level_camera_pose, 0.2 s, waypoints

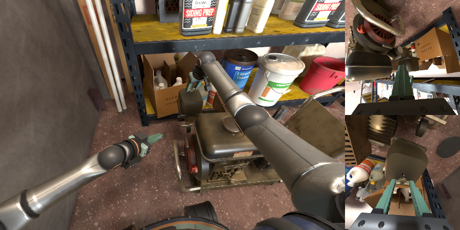R 103 466 629, -12 89 43, -95 3 -31, 39. L -59 510 354, 52 51 68, -79 0 61, 0. Camera 1040, 0 73 68, 100 0 0
R526616407488589543405503469039 L485628338552551568421500561000

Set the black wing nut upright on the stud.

R525619408488589543405503469000
